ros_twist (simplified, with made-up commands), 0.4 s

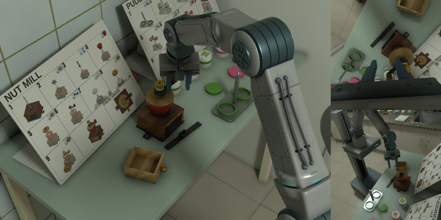R 621 -151 205, 12 -10 -99, 62 79 0, 43. Camera -113 550 1095, 54 -47 -70, -67 -74 -1

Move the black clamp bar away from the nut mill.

twist: {linear: {x: -0.036, y: -0.006, z: -0.178}, angular: {x: -0.04, y: -0.09, z: 1.24}}
gripper: {position: 0.043}
